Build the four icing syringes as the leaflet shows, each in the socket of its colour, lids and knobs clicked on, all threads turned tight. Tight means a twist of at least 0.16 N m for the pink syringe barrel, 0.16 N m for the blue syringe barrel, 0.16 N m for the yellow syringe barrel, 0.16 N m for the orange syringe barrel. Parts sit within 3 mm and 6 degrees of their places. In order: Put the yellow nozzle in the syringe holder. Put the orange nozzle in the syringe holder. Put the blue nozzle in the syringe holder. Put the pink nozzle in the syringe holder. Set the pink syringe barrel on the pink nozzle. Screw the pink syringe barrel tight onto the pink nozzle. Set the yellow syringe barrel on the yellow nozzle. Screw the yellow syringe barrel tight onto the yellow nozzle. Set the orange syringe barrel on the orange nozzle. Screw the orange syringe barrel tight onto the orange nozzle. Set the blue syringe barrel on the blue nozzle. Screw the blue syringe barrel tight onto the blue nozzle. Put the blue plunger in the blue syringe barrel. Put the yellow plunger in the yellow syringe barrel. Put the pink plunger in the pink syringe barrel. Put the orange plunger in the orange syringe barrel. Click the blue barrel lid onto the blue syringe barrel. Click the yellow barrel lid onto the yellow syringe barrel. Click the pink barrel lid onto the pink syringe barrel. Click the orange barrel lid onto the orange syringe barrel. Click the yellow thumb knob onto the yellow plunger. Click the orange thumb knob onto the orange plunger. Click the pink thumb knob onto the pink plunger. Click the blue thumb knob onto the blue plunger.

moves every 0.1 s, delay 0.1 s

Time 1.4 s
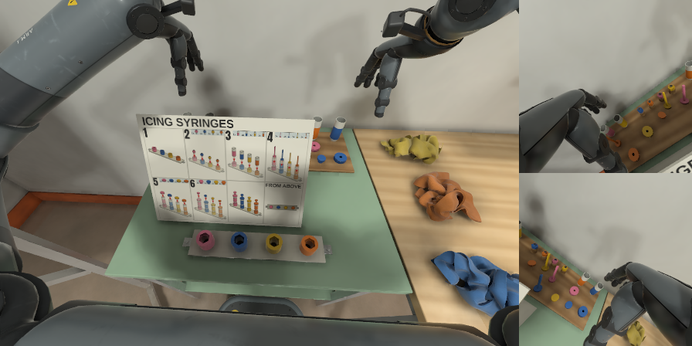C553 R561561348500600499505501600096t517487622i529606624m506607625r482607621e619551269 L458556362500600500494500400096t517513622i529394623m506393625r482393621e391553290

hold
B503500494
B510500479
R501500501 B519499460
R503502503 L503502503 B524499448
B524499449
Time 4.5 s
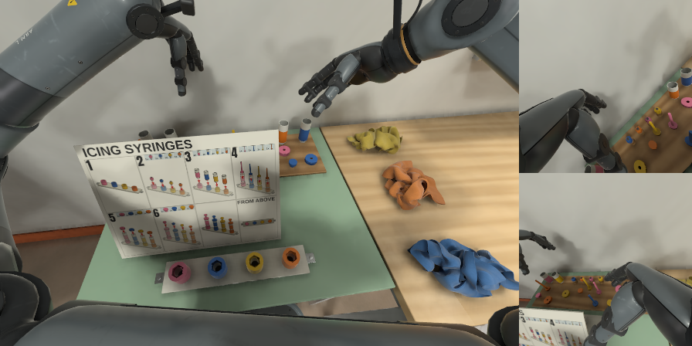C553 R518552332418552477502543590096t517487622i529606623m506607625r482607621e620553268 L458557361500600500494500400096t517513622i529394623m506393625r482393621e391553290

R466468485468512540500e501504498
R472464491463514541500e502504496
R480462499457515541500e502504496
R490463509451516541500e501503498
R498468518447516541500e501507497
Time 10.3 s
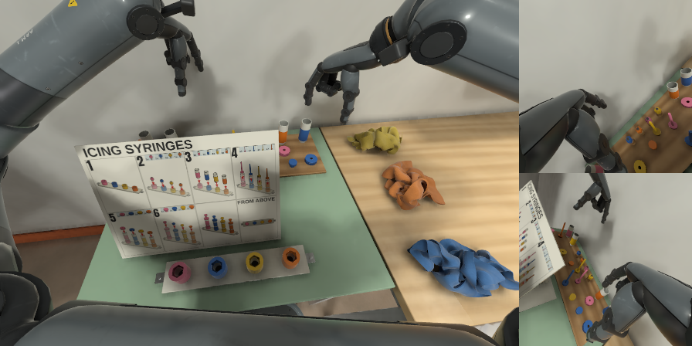C553 R534567345500600499432501574044t517504624i527584625m506544575r487540566e618541270 L458557361500600500494500400071t517513622i529395624m506456575r487459567e391553290

R475520525500489500500t500510500i499490500
R473523528500487499500t500510500i499490500
R471525530501486499500t500508500
R471525531501486500500t500508500
R471525530500486500500t500503500
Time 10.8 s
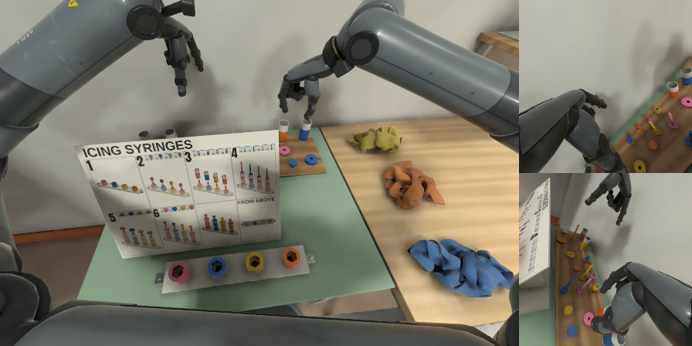C553 R521579359501600499417502556026t517516624i526572625m506544575r487540566e605551288 L458557361500600500494500400071t517513622i529395624m506456575r487459567e391553290

R471526530500486500500t500505499i499491498m500500499r500500499
R471527530501487500500t500501500i500500499m500500499r500500501
R471528530501487500500t500503499i500499499r500500501
R472529529500487501500i500505501m500500501
R474532528500488501500
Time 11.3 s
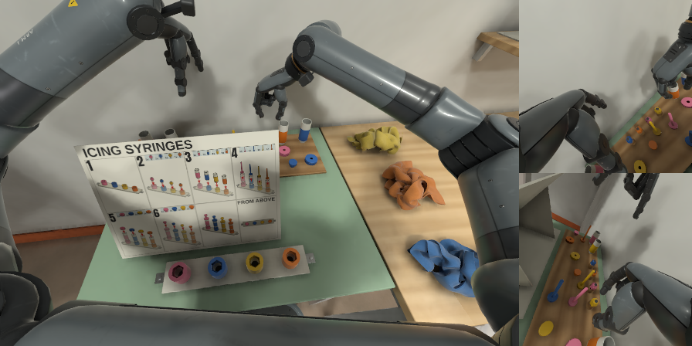C553 R505594375502600498406502533020t517521623i526570624m506544574r487540567e583558302 L458557361499600500494500400071t517513622i529395624m506456575r487459567e391553290

R476535526501489500500t499500500
R480534522501490500500
R484533517501492500500
R490529510501495500500
R495523506
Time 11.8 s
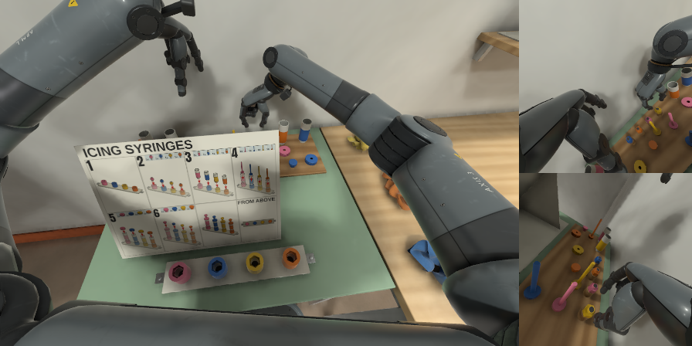C553 R495613385502600497401502516021t516520623i526572625m506544575r487540567e560562307 L458557361500600500494500400071t517513622i529395624m506456575r487459567e392553290

R498517503
R500511501
R501506501
R500503500500499500500
hold
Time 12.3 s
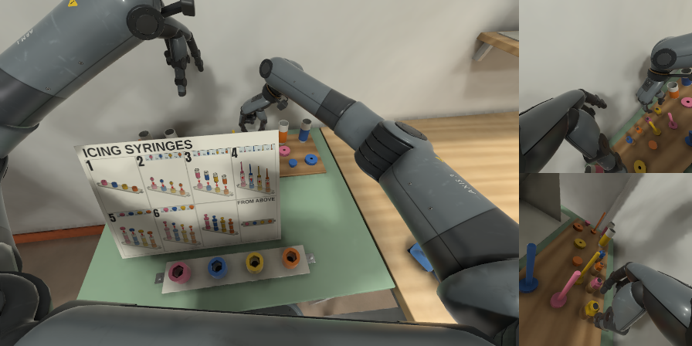C553 R495618386502600498401502515021t516520623i526572625m506544575r487540567e556564307 L458557361500600500494500400071t517513622i529395624m506456575r487459567e391553290

hold
hold
R500500500
R500504499
R501507499501499500500
R501511499
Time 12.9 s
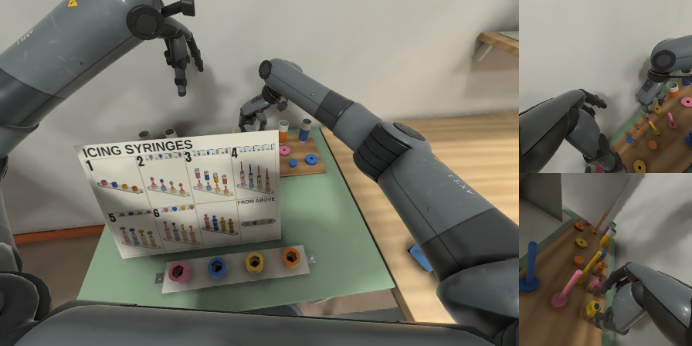C553 R495619386502600498401502515021t516520623i526572625m506544575r487540567e557565307 L458557361500600500494500400071t517513622i529395624m506456575r487459567e391553290

R501512499
R500510499e499500501
R500507500t501502501i500496500e498498502
R501504500t500505501i499494500e499500501
R500503499t500505500i499494500e500503500
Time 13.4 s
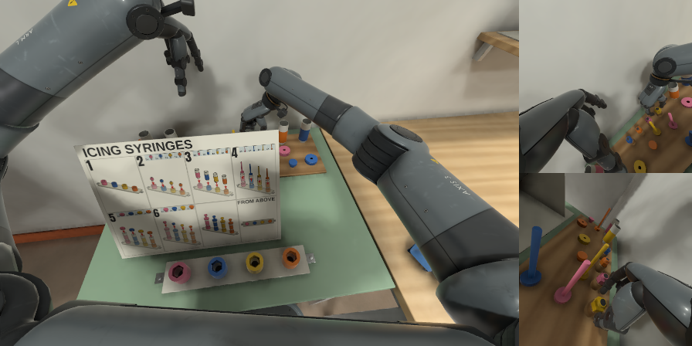C553 R495624386502600499401502514018t517522624i525568625m506544575r487540567e556566307 L458557361500600500494500400071t517513622i529395624m506456575r487459567e391553290

Rt500506500i499494500
Rt500505500i499494500
Rt500500499i499494500
Rt501503499i500496499
Rt501510498i499491497m500500498r500500498
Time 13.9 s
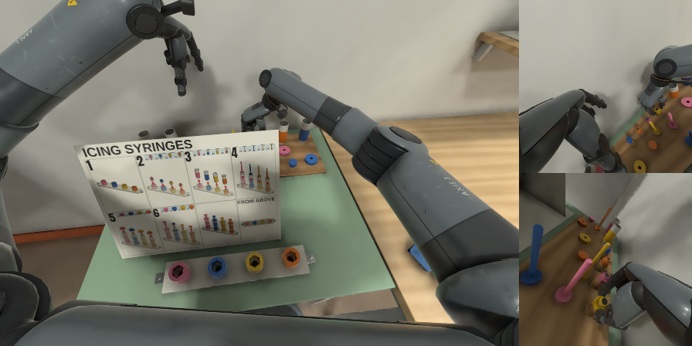C553 R495624386502600499401502514011t516525624i525562626m506544575r487540567e556566307 L458556361500600500494500400071t517513622i529395624m506456575r487459567e391553290

R500499500t502517496i499487495m500500497r500500497
R500494500t502518495i499485494m500500497r500500497
R501487500t503518495i499484494m500500497r500500497
R501478500m500500497r500500497
R502472498m500500497r500500497
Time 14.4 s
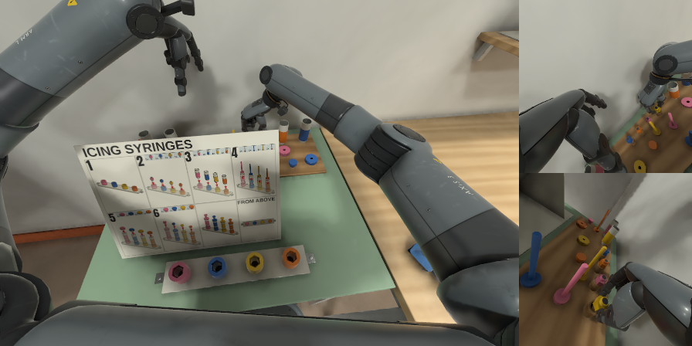C553 R495619386502600499401502514009t515528623i525561625m506544571r487540562e558564307 L458556361500600500494500400071t517513622i529395624m506456575r487459567e391553290

R512474491499497500500m500500497r500500497
R523479483499495500500
R533484474500493500500m500500497r500501497e548500491
R540488466500490500500e554499485
R543491461499489500500m500500497r500501498e552502480
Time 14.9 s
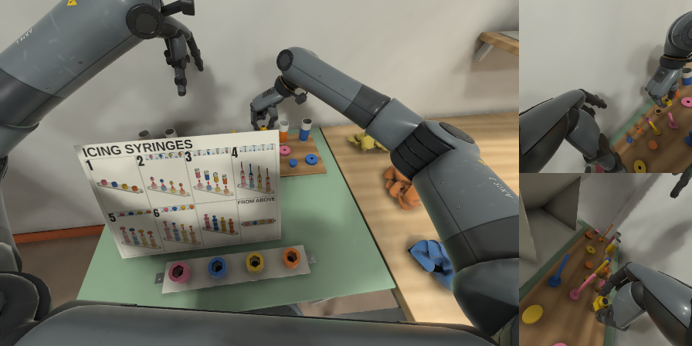C553 R510608373502600499400502502009t515528623i525561625m506544566r487541558e579563303 L458556361500600500494500400071t517513622i529395624m506456575r487459567e391553290

R542492458498488500500e547503477
R538494455498487500500e543502475
R534495453499486500500t505517496m500501499r500501499e540500473
R529495450499485500500e535499473
R524496448498485500500e531496473
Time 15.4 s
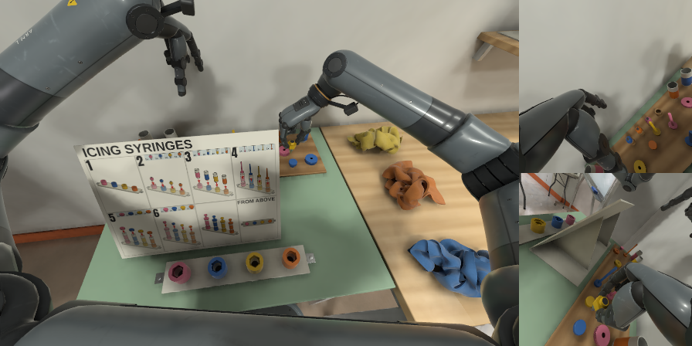C553 R529604347502600499403501477009t516528624i525561625m506545564r486543556e602563289 L458556361500600500494500400071t517513622i529395624m506456575r487459567e391553290

R517496446498484500500
R510496444499484500500
R501496443499484500500
R493496443498484500500
R485496445498484500500
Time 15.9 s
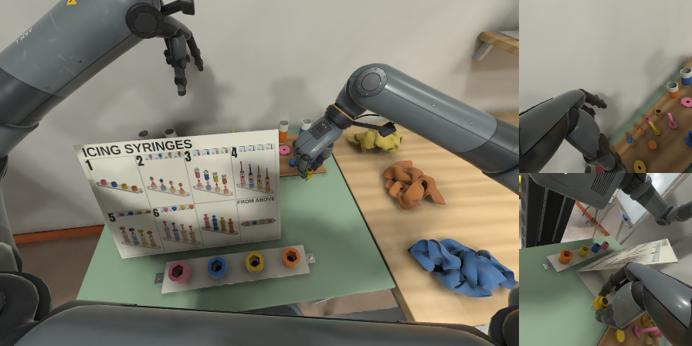C553 R531602320502600499412501452009t516528624i525561625m506545564r486543556e614561276 L458556361500600500494500400071t517513622i529395624m506456575r487459567e391553290

R478496447499485500500e500499499
R471497450499486500500e495500507
R467498452499486500500e488504515
R463501454499487501500e483508520
R460504457499488501500e478513524
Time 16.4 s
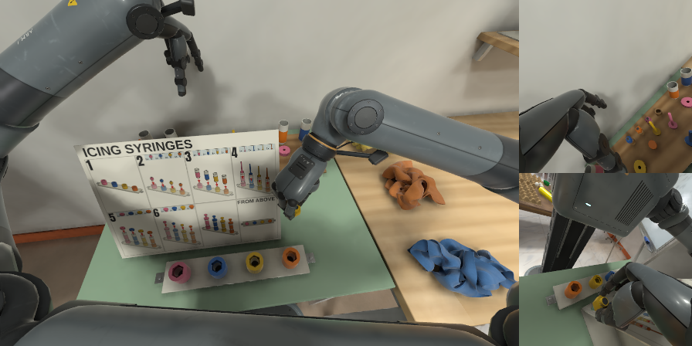C553 R515601294502600499428501431009t516528624i525561625m506545564r486543556e610562281 L458556361500600500494500400071t517513622i529395624m506456575r487459567e391553290

R460509460499489501500e470514527
R462514465500490500500e467516526
R470519474500493500500e473517518
R479523483500496501500e482515509
R489521491500498501500
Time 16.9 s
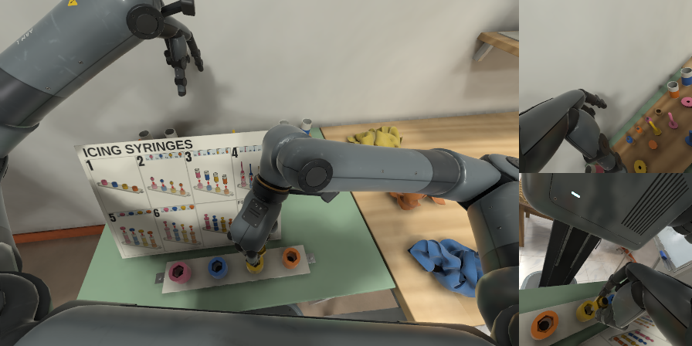C553 R497611277503600499440501420009t516528624i525561625m506545564r486543556e596571292 L458557361500600500494500400071t517513622i529395624m506456575r487459567e392553290

R497516496500499501500
R500509499
R500505500
hold
hold
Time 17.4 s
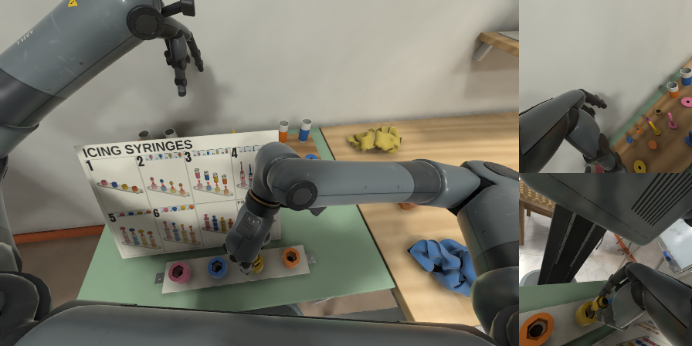C553 R496615276502600499440500420009t516528624i525561625m506545564r486543556e595573292 L458557361500600500494500400071t517513622i529395624m506456575r487459567e391553290

hold
Le497493497
Re500500500 Le492478491
L500499500e491467487
Le493465486
Le494470486
